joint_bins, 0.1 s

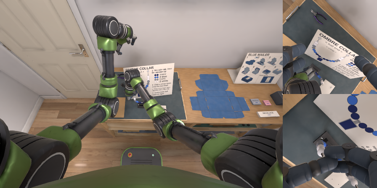R joints -31 26 73 23 -109 69, 543 66 983, 23 -14 -96, 81 -52 27, 0, tips 0 1 124, 12 2 128, -12 6 129. L joints -11 37 113 20 -97 141, 666 97 1328, 41 7 -91, 56 -81 18, 72, tips 0 45 145, 12 -43 147, -12 -44 146. Torso joints 780. Base. Camera 103 2 1769, 50 1 -87, 1 -100 0

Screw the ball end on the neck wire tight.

128 128 128 128 128 128 17 128 121 130 128 134 130 128 134 130 128 128 128 128 128 128 145 128 128 128 128 128 128 128 128 128 128 128 128 128
